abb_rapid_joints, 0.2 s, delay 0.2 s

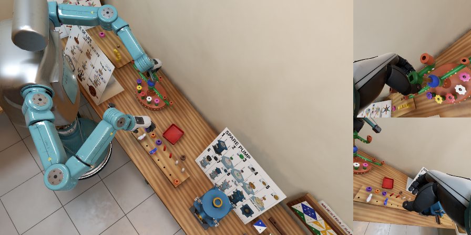R joints 66 78 -48 125 71 -75 38, 440 -329 368, 0 0 -100, 99 13 0, 34, tips 15 22 124, 21 71 125, 4 71 126. L joints 94 -1 -103 65 65 -99 102, 540 54 248, -19 15 -97, -77 -64 5, 33, tips 15 -23 124, 21 -72 125, 4 -69 125. Torso joints 373. Base. Camera 387 -848 1532, 16 43 -89, 98 -18 10
T_ROB_R: MoveAbsJ [66.4,78.0,-48.1,125.4,71.2,-75.3,38.1], vmax, fine, tool0;
T_ROB_R: g_MoveTo 34.0;
T_ROB_R: Set_thumb [15.2,22.4,124.3];
T_ROB_R: Set_index [21.0,71.2,125.4];
T_ROB_R: Set_middle [4.1,71.5,125.6];
T_ROB_L: MoveAbsJ [94.0,-1.2,-103.5,65.1,65.4,-98.6,101.5], vmax, fine, tool0;
T_ROB_L: g_MoveTo 32.7;
T_ROB_L: Set_thumb [14.9,-22.5,124.0];
T_ROB_L: Set_index [20.7,-71.6,125.2];
T_ROB_L: Set_middle [4.0,-68.7,125.2];
Set_torso [373.3];
Set_base [0.0,0.0,0.0];

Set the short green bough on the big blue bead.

T_ROB_R: MoveAbsJ [66.4,78.0,-48.1,125.4,71.3,-75.4,38.1], vmax, fine, tool0;
T_ROB_R: g_MoveTo 34.4;
T_ROB_R: Set_thumb [15.4,22.4,124.3];
T_ROB_R: Set_index [21.0,70.4,125.4];
T_ROB_R: Set_middle [4.1,71.2,125.6];
T_ROB_L: MoveAbsJ [87.0,-2.0,-101.6,61.7,58.6,-97.0,101.4], vmax, fine, tool0;
T_ROB_L: g_MoveTo 17.7;
T_ROB_L: Set_thumb [15.6,-39.5,120.0];
T_ROB_L: Set_index [20.3,-61.2,122.9];
T_ROB_L: Set_middle [4.3,-62.7,123.2];
Set_base [-0.1,-0.3,0.0];
